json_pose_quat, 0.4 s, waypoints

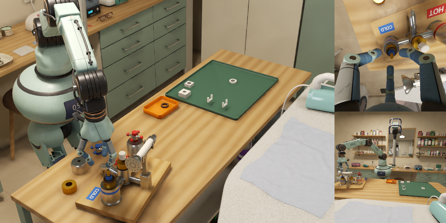R 555 -336 176, 0 0 -100, 56 83 0, 43, tips 0 -29 147, 26 15 146, -26 15 147. Base. Camera 1333 -1040 996, -51 67 -54, 81 59 -2
{"arm": {"position": [0.555, -0.336, 0.176], "rotation": [0.001, -0.295, -0.955, -0.001], "gripper": 0.043, "thumb": [0.000, -0.029, 0.147], "index": [0.026, 0.015, 0.146], "middle": [-0.026, 0.015, 0.147]}, "base": [0.000, 0.000, 0.000]}

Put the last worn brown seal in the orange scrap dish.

{"arm": {"position": [0.575, -0.333, 0.144], "rotation": [0.000, -0.311, -0.950, -0.003], "thumb": [0.000, -0.030, 0.147], "middle": [-0.026, 0.015, 0.146]}}
